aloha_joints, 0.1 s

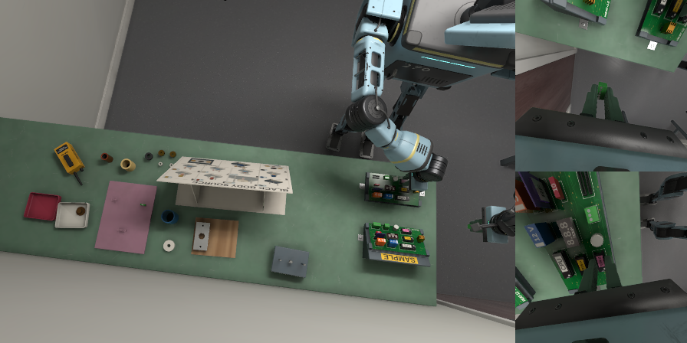R joints 111 0 -111 80 -85 69 162, 460 53 38, 1 0 -100, -99 -12 -1, 15. L joints 108 33 -86 69 -92 93 -47, 602 254 160, 0 0 -100, -99 -13 0, 13. Torso joints 464. Base. Camera 846 -455 1302, -22 -5 -97, -24 97 0
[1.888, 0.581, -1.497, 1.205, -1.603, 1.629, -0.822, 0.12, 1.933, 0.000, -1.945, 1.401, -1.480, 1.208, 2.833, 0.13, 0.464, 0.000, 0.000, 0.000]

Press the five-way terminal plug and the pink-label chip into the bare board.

[1.893, 0.575, -1.496, 1.192, -1.603, 1.632, -0.829, 0.00, 1.904, -0.009, -1.964, 1.376, -1.490, 1.195, 2.821, 0.00, 0.463, 0.000, 0.000, 0.000]
